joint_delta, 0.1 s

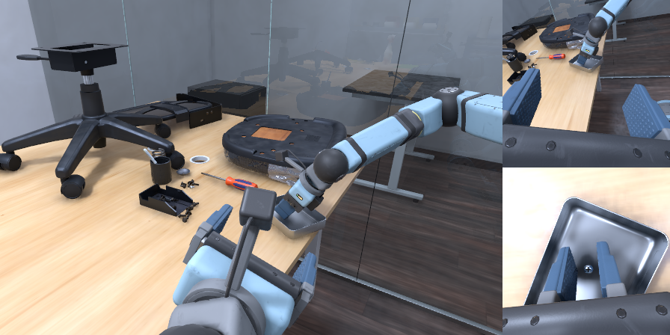R joints 85 49 -101 110 47 -62 -109, 639 -249 29, 58 3 -81, 6 -100 0, 26. L joints 24 23 -2 127 -86 72 -49, 481 180 253, 21 -97 -7, -91 -17 -38, 94. Torso joints 124. Camera 338 455 492, 45 -79 -42, -86 -50 2

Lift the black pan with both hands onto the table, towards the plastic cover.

hold
